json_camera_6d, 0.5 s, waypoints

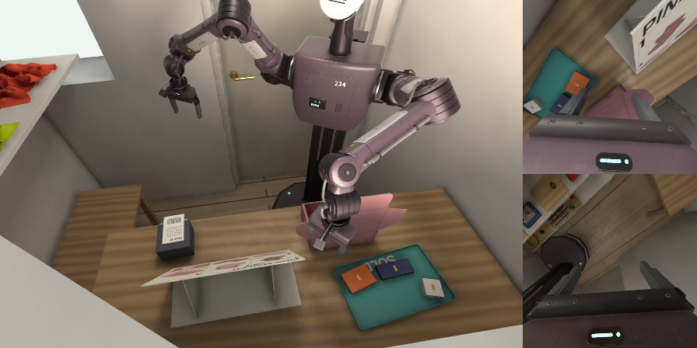R -317 -264 1159, 4 65 75, -92 -27 29, 110. L 183 197 772, 0 64 77, -77 -49 41, 82. Base. Camera 946, -4 -66 -75
{"right": {"position": [-0.317, -0.264, 1.159], "rotation": [-0.396, 0.704, -0.589, -0.917, -0.275, 0.288], "gripper": 0.110}, "left": {"position": [0.183, 0.197, 0.772], "rotation": [-0.640, 0.590, -0.492, -0.768, -0.491, 0.411], "gripper": 0.082}, "base": [0.000, 0.000, 0.000]}

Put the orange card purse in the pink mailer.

{"right": {"position": [-0.317, -0.264, 1.159], "rotation": [-0.396, 0.704, -0.590, -0.917, -0.274, 0.289], "gripper": 0.110}, "left": {"position": [0.323, 0.309, 0.859], "rotation": [-0.927, 0.307, -0.216, -0.373, -0.691, 0.619], "gripper": 0.079}, "base": [0.000, 0.000, 0.000]}
